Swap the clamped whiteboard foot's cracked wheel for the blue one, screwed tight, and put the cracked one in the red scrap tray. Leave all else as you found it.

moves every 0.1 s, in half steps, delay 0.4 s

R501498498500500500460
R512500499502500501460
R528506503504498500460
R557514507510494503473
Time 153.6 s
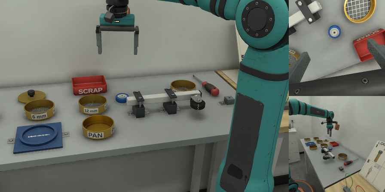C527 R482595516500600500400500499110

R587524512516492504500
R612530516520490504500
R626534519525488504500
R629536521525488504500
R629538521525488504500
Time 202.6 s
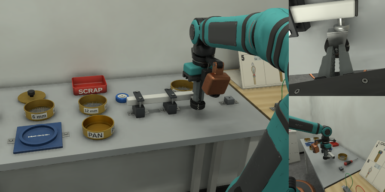C527 R550626492500600500592500538010

R501498498500362500500
R501498498502362501500
R501498498502362501500
R501498498502364501500
R501498498500364500500
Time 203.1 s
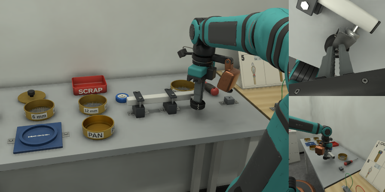C527 R550626492500600499537501593010

R501498498500362500500
R501498498502362501500
R501498498502362501500
R500498500502364501500
R500498500502362501500
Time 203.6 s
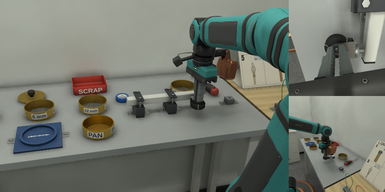C527 R550626492500600499441501580010

R500498500502362501500
R500498500501362503500
R500498500499364502500
R500498500499372502500
R500496500500408500500
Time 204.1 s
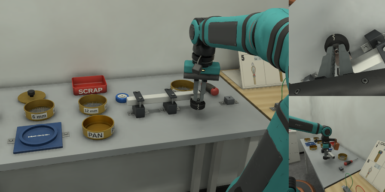C527 R550626492500600500400500492010

R501494498
R501492498502484501500
hold
hold
hold
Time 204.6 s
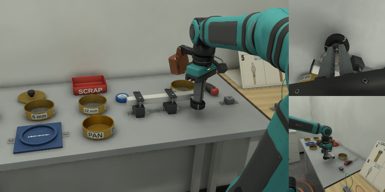C527 R550626492500600500437500423010

R498494499
R498488499
R498476499
R501468498
R504460502500502500500
R511460506500506500500
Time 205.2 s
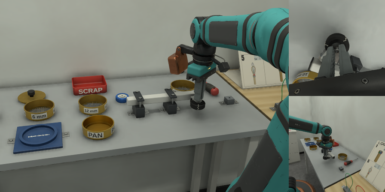C527 R550625492500600500438500422010

R526468520500516500500
R545480535500528500500
R564492550500538500500
R576502558500544500500
R581510561499546497500
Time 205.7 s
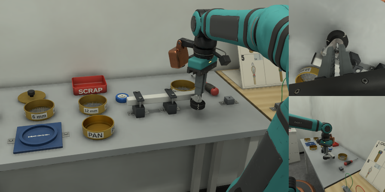C527 R551618493500600500436500423010

R582516563499548497500
R584524564499546497500
R584532564501544498500
R579538560501538498500
R571538553501534498500
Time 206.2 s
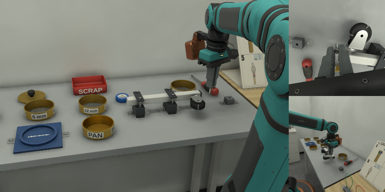C527 R565618504499600499417499444010

R550532538501524498500
R532522521501514498500
hold
R504502502501502498500
hold
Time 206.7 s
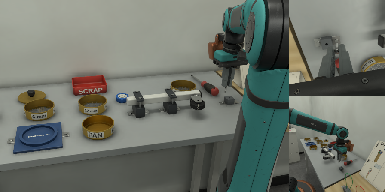C527 R582625517499600499404499471010

hold
hold
R502502496
R504506497
R504512497
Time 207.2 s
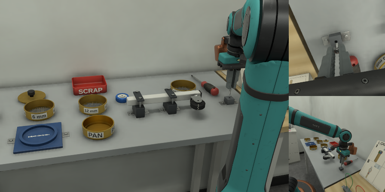C527 R584627519500600499403500475010

R504514497
R501514498
R501512498
R498508499
R499506497
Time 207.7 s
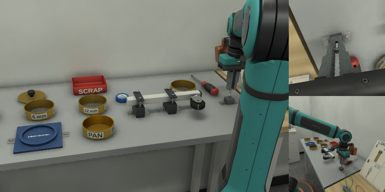C527 R585629519500600499403500475010

hold
hold
hold
R500502500
R500506500
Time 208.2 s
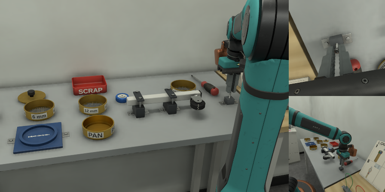C527 R585631519500600499403500475010

R500510500
R499512497
R499512497
R499510497
hold
R501500498500500500510
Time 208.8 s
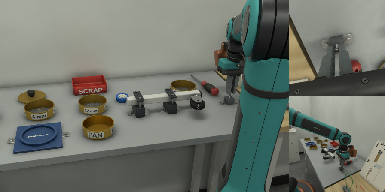C527 R585633519500600499403500475010

R501500498500500500509
hold
hold
hold
hold
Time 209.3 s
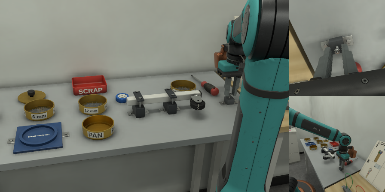C527 R585634519500600499403500475019

R498490499
R496484498502500501500
R489472490506500501500
R479466480514500503540
R460464461524500506540
R443464445536500510540
R429468433542500511540
